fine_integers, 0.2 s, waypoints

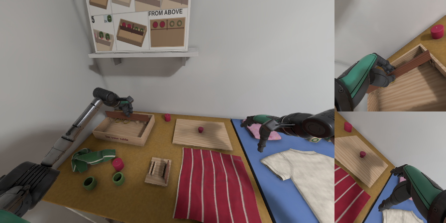R 548 -224 129, 10 5 -99, 96 25 11, 96, tips 15 -12 123, 21 106 124, 4 106 125, -13 107 122, -28 104 102. L 621 389 97, 5 4 -100, -100 -8 -6, 0, tips 16 -39 124, 24 -54 125, 7 -55 125, -10 -43 56, -22 -42 51. Base. Head 14 26. Camera 165 22 491, 78 22 -58, 24 -97 -4
54819,-22421,12885,18804,24466,1613,9600,1503,-1211,12305,2110,10568,12423,397,10635,12531,-1253,10674,12161,-2816,10440,10220,62136,38901,9710,-22591,20835,-152,17,1584,-3911,12402,2427,-5378,12541,691,-5479,12499,-979,-4284,5606,-2185,-4193,5064,0,0,0,2452,4580

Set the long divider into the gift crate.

54852,-22395,12865,18771,24399,1594,9600,1492,-1200,12307,2112,10562,12425,393,10631,12533,-1256,10666,12164,-2816,10434,10224,62060,38879,8467,-22600,20875,-181,0,1825,-5016,12007,2276,-4799,12330,624,-4921,12231,-990,-4307,5604,-2150,-4196,5053,-36,15,-1,2454,4580
